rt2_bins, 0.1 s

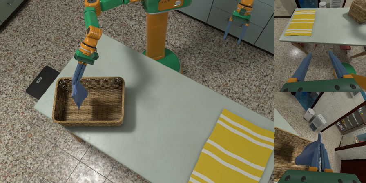R 468 -535 1137, 61 -57 -55, -18 -78 60, 3. L 381 245 1038, 52 -38 -77, -58 -81 0, 60. Camera 1056 -362 2274, -39 6 -92, 23 97 -3

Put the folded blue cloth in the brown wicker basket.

0 127 116 117 128 127 125 255 128 128 128 128 128 128 63
